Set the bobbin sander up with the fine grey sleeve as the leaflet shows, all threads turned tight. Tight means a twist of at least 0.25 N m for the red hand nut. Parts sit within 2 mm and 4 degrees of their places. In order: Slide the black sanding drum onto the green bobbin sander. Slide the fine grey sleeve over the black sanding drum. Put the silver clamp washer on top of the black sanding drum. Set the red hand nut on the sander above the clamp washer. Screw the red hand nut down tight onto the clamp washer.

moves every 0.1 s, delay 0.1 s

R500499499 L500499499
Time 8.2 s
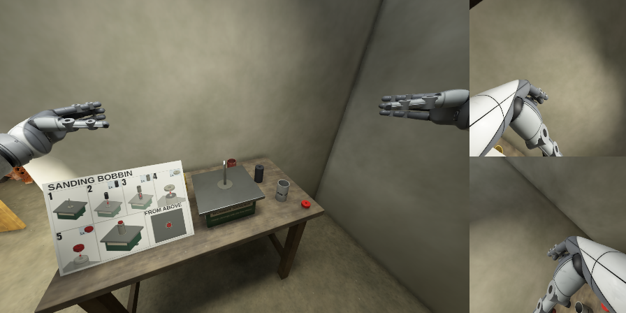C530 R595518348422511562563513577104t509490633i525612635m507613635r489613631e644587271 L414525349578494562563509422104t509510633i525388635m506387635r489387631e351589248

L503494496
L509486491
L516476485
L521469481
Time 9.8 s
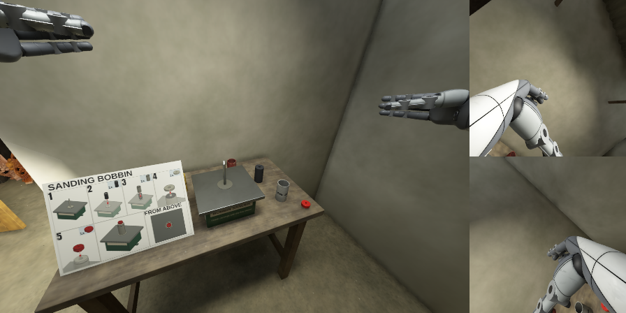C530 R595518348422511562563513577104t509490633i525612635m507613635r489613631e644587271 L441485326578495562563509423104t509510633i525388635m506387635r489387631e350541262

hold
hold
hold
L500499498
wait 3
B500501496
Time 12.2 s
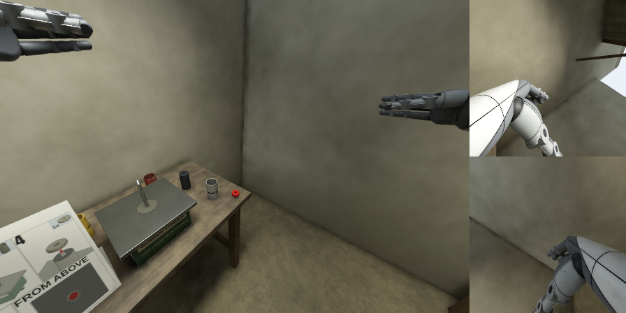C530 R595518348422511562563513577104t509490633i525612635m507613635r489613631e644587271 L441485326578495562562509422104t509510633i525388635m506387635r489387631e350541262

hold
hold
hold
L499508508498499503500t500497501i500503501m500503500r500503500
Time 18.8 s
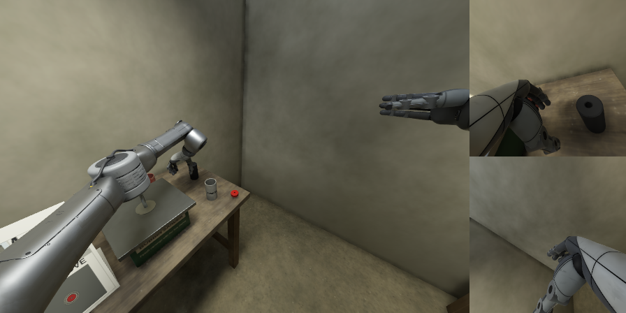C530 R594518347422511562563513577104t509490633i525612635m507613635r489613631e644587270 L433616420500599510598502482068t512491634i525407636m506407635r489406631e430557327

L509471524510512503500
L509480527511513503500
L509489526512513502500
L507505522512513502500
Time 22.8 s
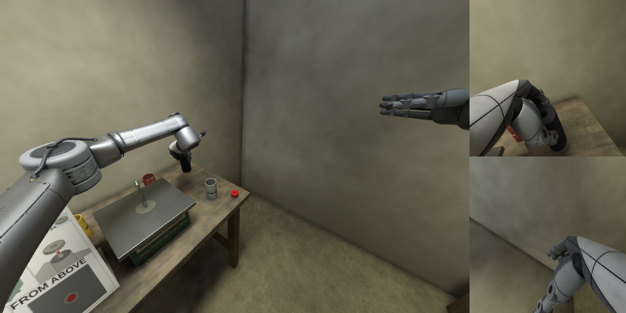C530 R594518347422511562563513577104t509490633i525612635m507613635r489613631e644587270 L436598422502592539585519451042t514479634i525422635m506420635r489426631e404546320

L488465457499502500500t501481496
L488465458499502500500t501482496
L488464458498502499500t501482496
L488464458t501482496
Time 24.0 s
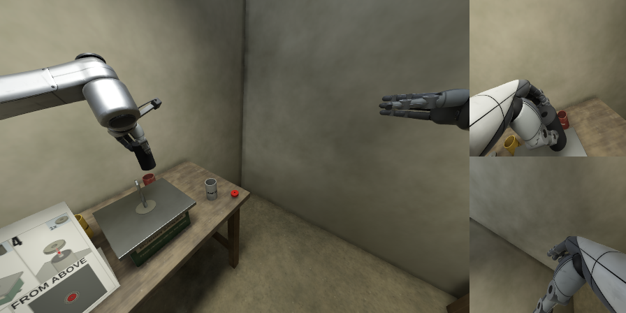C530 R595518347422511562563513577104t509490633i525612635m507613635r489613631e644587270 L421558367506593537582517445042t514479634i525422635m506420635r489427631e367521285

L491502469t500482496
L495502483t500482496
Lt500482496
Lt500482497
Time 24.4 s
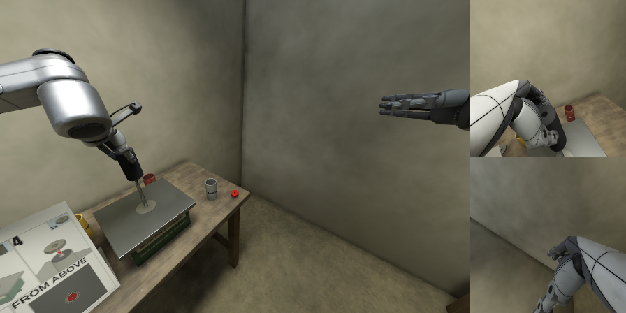C530 R595518348422511562563513577104t509490633i525612635m507613635r489613631e644587271 L418558355508592537581516444042t514479634i525422635m506420635r489427631e362521275

L500498499499500500500t500482497
L499498498t500482496
L499499498t500481496i500509499
L500502499498500502500t500481496
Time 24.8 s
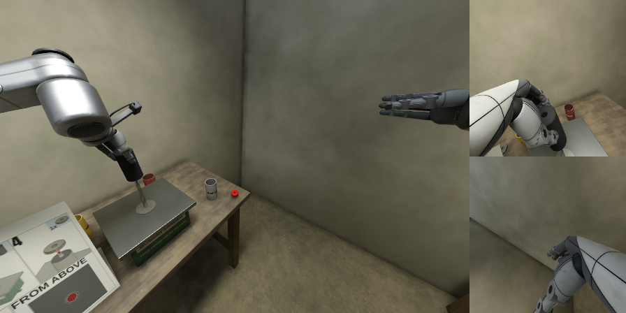C530 R595518348422511562563513577104t509490633i525612635m507613635r489613631e644587270 L418558354508593536581515443042t514479634i525422635m506420635r489427631e362520275

L502505499497501504500t500482496
L502509499498501503500t500482496
L501512498499500501500t500482496
L499514498t500482496
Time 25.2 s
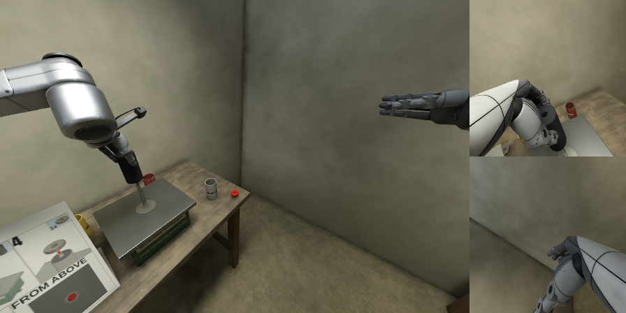C530 R595518348422511562563513577104t509490633i525612635m507613635r489613631e644587270 L418561354504594533580517442042t514479634i526423635m506420635r489427631e362521277

L499515499t500482496i498508498
L499520499t500482496
L500527498t500482496
L500533498t500482496
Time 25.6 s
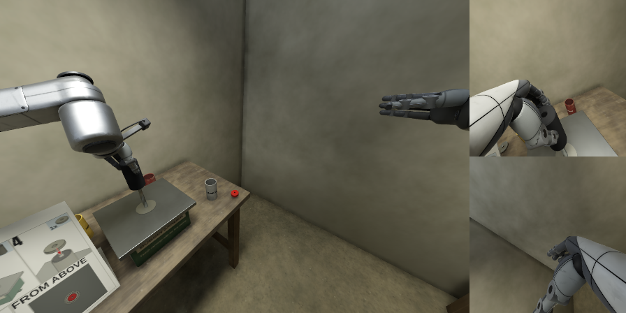C530 R595518348422511562563513577104t509490633i525612635m507613635r489613631e644587271 L418568354504594533580517442042t514479634i525423635m506420635r489427631e362524278

L499537498t500482496r500503499
L499536499t500482496
L500531498t499482496
L499523498t499482496
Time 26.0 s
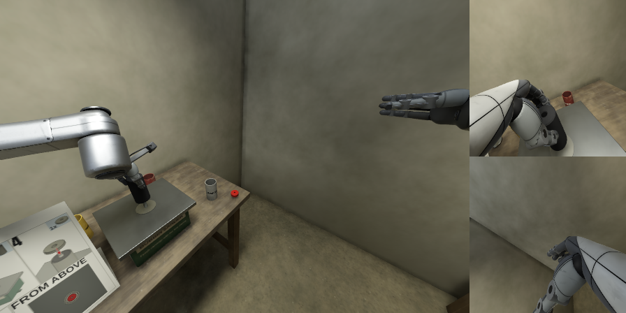C530 R595518348422511562563513577104t509490633i525612635m507613635r489613631e644587270 L418584354504594533580517442042t514479634i525423635m506420635r489428631e361530281

L499516498t499482496
L500507498t499482496
L500501498t499482496
Lt499482496
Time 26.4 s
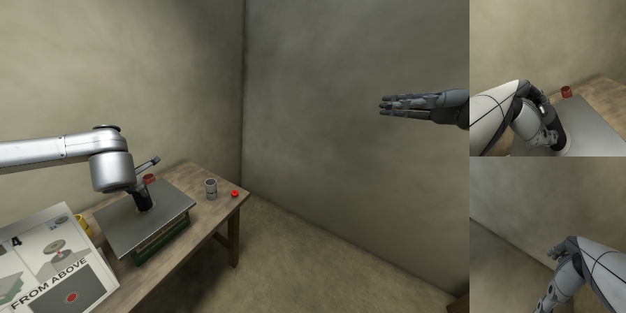C530 R595518348422511562563513577104t509490633i525612635m507613635r489613631e644587270 L418592354504594533580517442042t514479634i525423635m506420635r489428631e361534282

L499499498t499482496
L499499499t499482496
Lt499482496
Lt499482496
Lt499482496
Lt499482496
Lt499482496
Lt499482496
Lt499482496
Lt499483496
Lt499492499i500504500m500504500r500501500
L500499498t500500501i500499500m500500501r500499500
Lt500501500m500499500
Lr500499500
Lt500501499i500499500m500499499r500499500
Lt500500499i499500500m500500499
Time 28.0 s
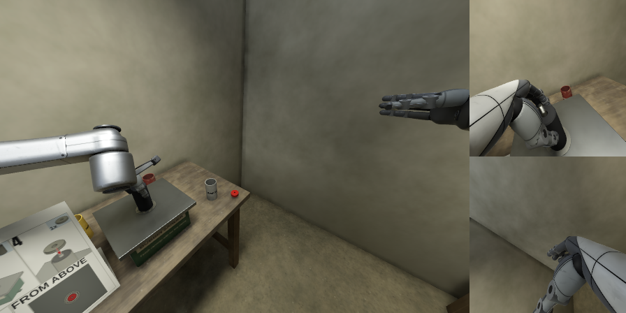C530 R595518348422511562563513577104t509490633i525612635m507613635r489613631e644587270 L418592354504594533580517442046t513481634i525421635m506418636r489426631e361534282

L500492499t500503500i500497500m500497500r500496500
L500479500t500501500i500496500r500494500
L507469505500503501500t499503501i500494500m500496500r500493500
L516465513500507502500t499505500i500493500m500494500r500488500
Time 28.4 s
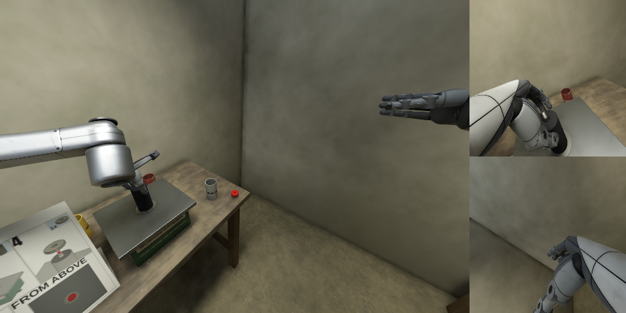C530 R595518348422511562563513577104t509490633i525612635m507613635r489613631e644587270 L419586355504594533580517442051t513483634i525417635m506415635r489421631e362532282

L527473522501509503500t499508500i500491500m500492500r500487500
L535488529501510503500t498510500i500490500m500490500r500487500
L539501533501510503500r500491500
L540507534501510503500m500497500
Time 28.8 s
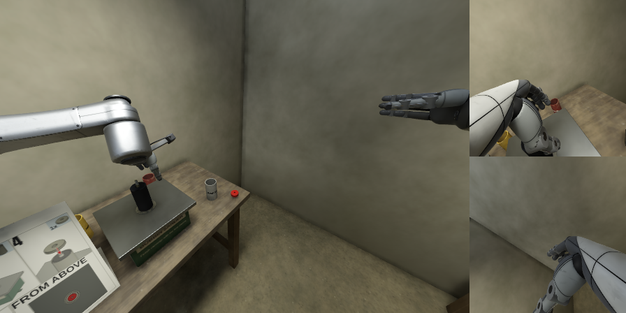C530 R595518348422511562563513577104t509490633i525612635m507613635r489613631e644587271 L432577366505595532570520432071t512493634i525405636m506405635r489406631e368529290

L541509533501509503500
L541509533502509502500
L540510533502510502500
L539512532502510502500
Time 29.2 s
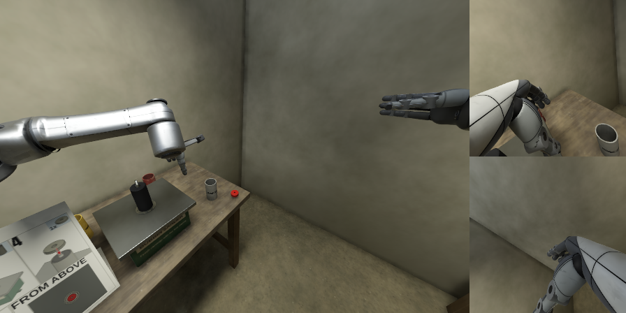C530 R595518348422511562563513577104t509490633i525612635m507613635r489613631e644587270 L450581380505595532559523423075t511495634i525404635m506403635r489403631e382532305

L537519530502510502500
L533527528502510503500
L528536523502511503500
L521541518501510502500
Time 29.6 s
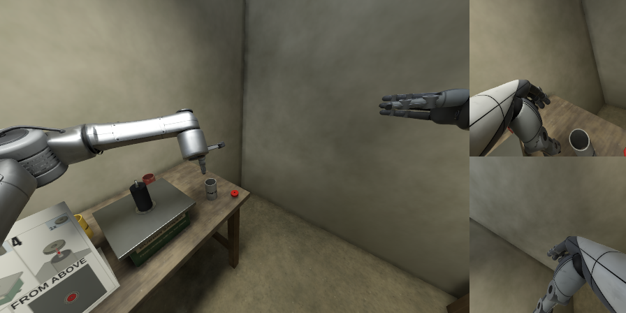C530 R594518347422511562563513577104t509490633i525612635m507613635r489613631e644587270 L466591394505595532545527415075t511495634i525404635m506403635r489403631e395538315

L513540512501508502500
L508533506502507501500
L504521502502505500500
L500509499
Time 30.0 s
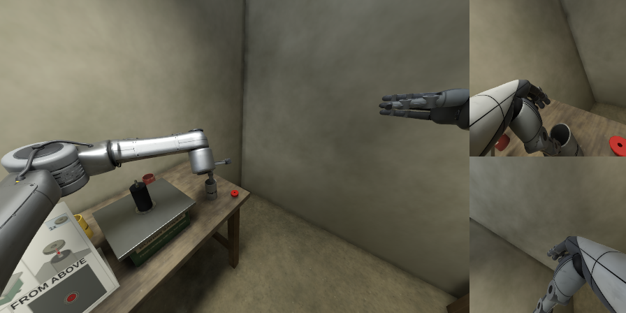C530 R594518347422511562563513577104t509490633i525612635m507613635r489613631e644587270 L472607398506594532534528410075t511495634i525404635m506403635r489403631e401547319

hold
hold
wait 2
L498500500
hold
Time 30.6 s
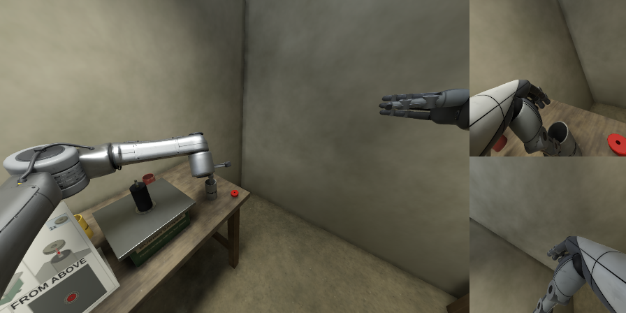C530 R594518347422511562563513577104t509490633i525612635m507613635r489613631e644587270 L472608399506594533534529410075t511495634i525404635m506403635r489403631e401548319

L498499500
hold
L499499499
hold
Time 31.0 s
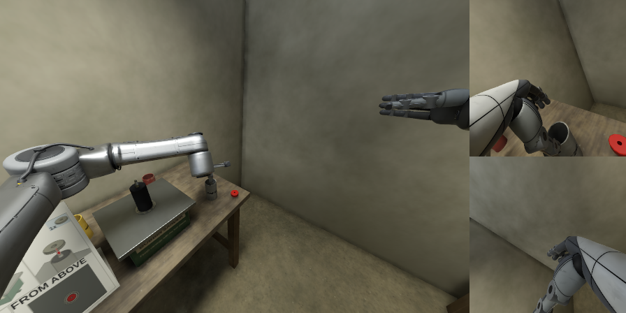C530 R594518347422511562563513577104t509490633i525612635m507613635r489613631e644587270 L471608399507594533534529410075t511495634i525404635m506403635r489403631e401548319

L499501499t500498500i500502500m500502500r500502500
L499509499500499500500i500501500m500501500r500503500
L499517499t500491500i500505500m500502500
L499524499t500498500i500502500
L499525499t500494500i500504500m500503500
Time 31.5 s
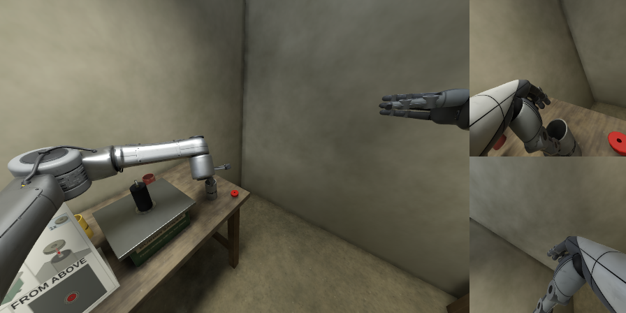C530 R594518347422511562563513577104t509490633i525612635m507613635r489613631e644587270 L471612399506594533534529411070t512492634i525406635m506405635r489405631e401551319

L499521499t500502500i500499500m500501500
L499516498
L500512498
L500509499t500502500
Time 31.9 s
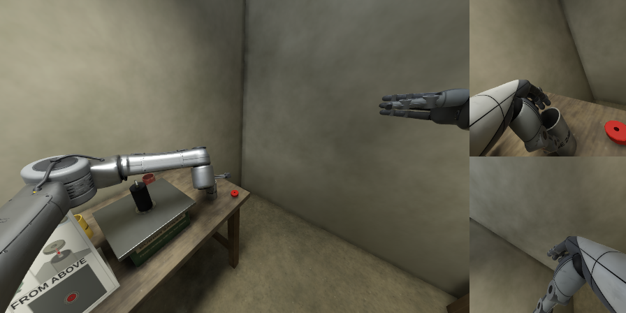C530 R594518347422511562563513577104t509490633i525612635m507613635r489613631e644587270 L471622399506594533534529411067t512490634i525407635m506407635r489405631e402556320

L499505499
hold
hold
hold
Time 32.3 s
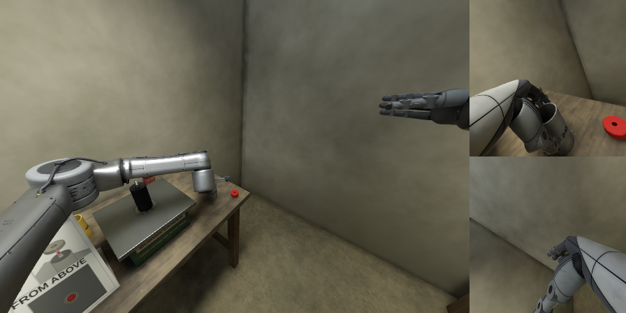C530 R594518347422511562563513577104t509490633i525612635m507613635r489613631e644587270 L471625399506594533534529411069t512492634i525407635m506407635r489405631e403558320

Lt501497500i500504500m500504500r500504500
Lt501494500i500507500m500507500r500508500
Lt502491500i500510500m500510500r500510500
Lt502489500i500510500m500510500r500510500
Li500505500m500505500r500505500
